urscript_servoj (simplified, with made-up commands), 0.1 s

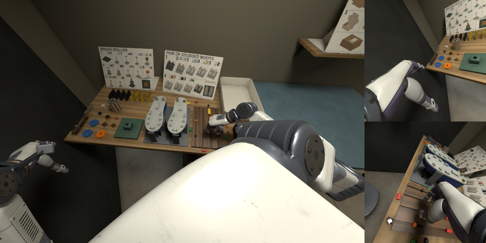R joints -49 37 39 123 80 -64 -43, 266 -397 81, -5 8 -100, 84 54 0, 13, tips 14 27 124, 16 66 125, 6 43 74, -10 40 66, -22 39 60. L joints 19 18 -10 135 12 -102 28, 497 197 253, 18 -9 -98, -98 -8 -18, 96, tips 15 12 123, 21 -106 124, 4 -106 125, -13 -107 122, -28 -104 102. Torso joints 819. Base. Head -40 54. Camera 106 -46 672, 45 -37 -81, -64 -77 0
right: servoj([-0.8624, 0.6413, 0.6761, 2.1549, 1.3894, -1.1245, -0.7431])
right: rq_move(222)
right: set_thumb([0.014, 0.027, 0.124])
right: set_index([0.016, 0.066, 0.125])
right: set_middle([0.006, 0.043, 0.074])
right: set_ring([-0.010, 0.040, 0.066])
right: set_little([-0.022, 0.039, 0.060])
left: servoj([0.3243, 0.3155, -0.1740, 2.3521, 0.2131, -1.7781, 0.4802])
left: rq_move(0)
left: set_thumb([0.015, 0.012, 0.123])
left: set_index([0.021, -0.106, 0.124])
left: set_middle([0.004, -0.106, 0.125])
left: set_ring([-0.013, -0.107, 0.122])
left: set_little([-0.028, -0.104, 0.102])
set_torso([0.819])
set_base([0.000, 0.000, 0.0000])
set_head([-0.6895, 0.9479])

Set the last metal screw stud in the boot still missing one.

right: servoj([-0.9180, 0.5104, 0.7117, 2.1130, 1.4343, -1.1906, -0.9811])
right: rq_move(220)
right: set_thumb([0.015, 0.027, 0.124])
right: set_index([0.015, 0.066, 0.125])
right: set_middle([0.006, 0.044, 0.074])
right: set_ring([-0.010, 0.040, 0.065])
right: set_little([-0.021, 0.039, 0.060])
left: servoj([0.3224, 0.3159, -0.1758, 2.3500, 0.2105, -1.7751, 0.4800])
set_torso([0.820])
